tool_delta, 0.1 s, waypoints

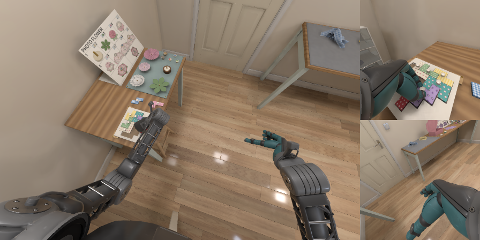R 323 529 146, -45 69 56, 89 30 35, 96, tips 15 -12 123, 21 106 124, 4 106 125, -13 107 122. L -247 761 305, -28 85 44, 82 -3 58, 4, tips 15 -33 125, 16 -58 125, 7 -45 67, -10 -41 60. Base. Camera 1575, 0 92 39, 100 0 0

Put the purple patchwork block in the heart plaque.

R500500500 L498500502499499500496t501497499i501503499m500500500r500500500 B500500500
